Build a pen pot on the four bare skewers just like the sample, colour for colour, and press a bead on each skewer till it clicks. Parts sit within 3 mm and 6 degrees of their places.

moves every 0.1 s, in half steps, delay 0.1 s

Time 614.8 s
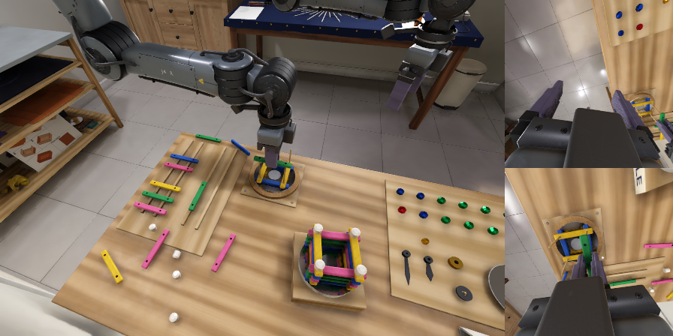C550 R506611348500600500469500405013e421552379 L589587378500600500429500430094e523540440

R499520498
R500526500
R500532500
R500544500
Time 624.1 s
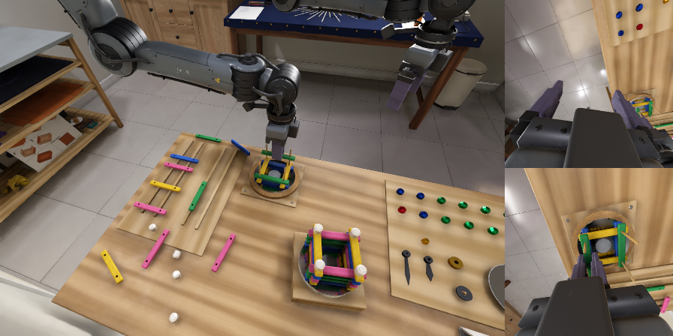C550 R512623365500600500469500405013e424551382 L589587378500600500429500430094e523540440

R502516499
hold
hold
hold
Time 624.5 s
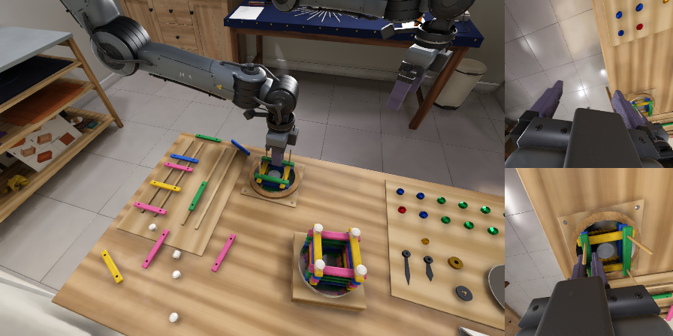C550 R512627365500600500469500405013e426551382 L589587378500600500429500430094e523540440

R498500501500500500510
hold
hold
hold
R502496499
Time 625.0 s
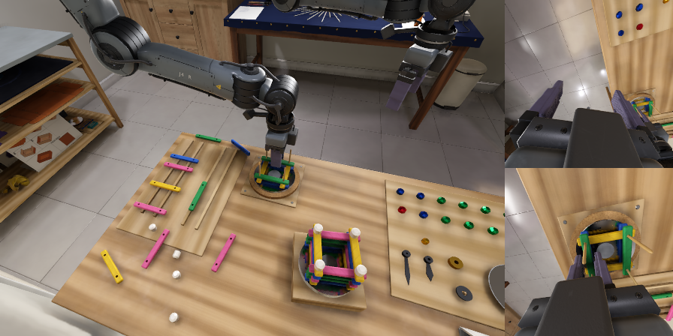C550 R512627365500600500469500405023e425551382 L589587378500600500429500430094e523540440

R500482500
R500462500
R499436498
R496420499
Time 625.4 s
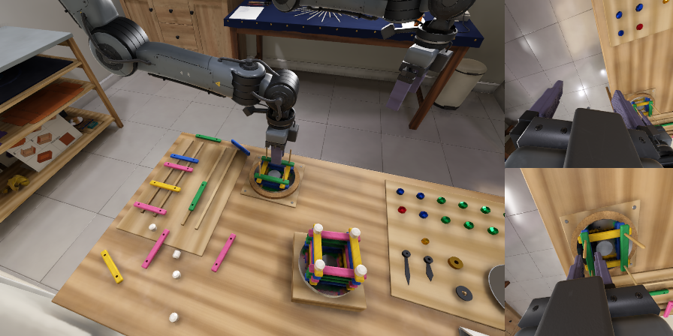C550 R512623365500600500469500405023e424551382 L589587378500600500429500430094e523540440

R471436501
R439462504501500502500
R408484504
R387500503
